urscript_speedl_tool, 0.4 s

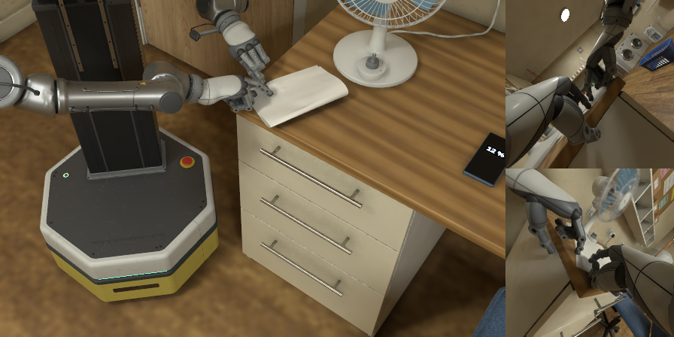R -27 1033 1034, 43 90 7, 88 -44 18, 0, tips 27 85 102, 32 118 131, 5 44 70, -11 41 64. L 2 1021 1129, 47 77 -44, -27 59 76, 28, tips 14 -20 134, 16 -83 136, 6 -47 80, -11 -44 71. Camera 1764, -1 77 64, 100 1 0

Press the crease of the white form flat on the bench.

speedl(in_tool([0.007, -0.002, -0.002, 0.00, 0.00, 0.00]), a=5) # right
rq_move(255) # right
set_thumb([0.000, 0.000, 0.000]) # right
set_index([-0.003, 0.001, 0.000]) # right
set_middle([0.000, 0.000, 0.000]) # right
set_ring([0.000, 0.000, 0.000]) # right
speedl(in_tool([0.000, 0.000, 0.000, 0.00, 0.00, 0.00]), a=5) # left
rq_move(187) # left
set_thumb([0.000, 0.000, 0.000]) # left
set_index([-0.001, 0.002, -0.003]) # left
set_middle([0.000, 0.000, 0.000]) # left
set_ring([0.000, 0.000, 0.000]) # left
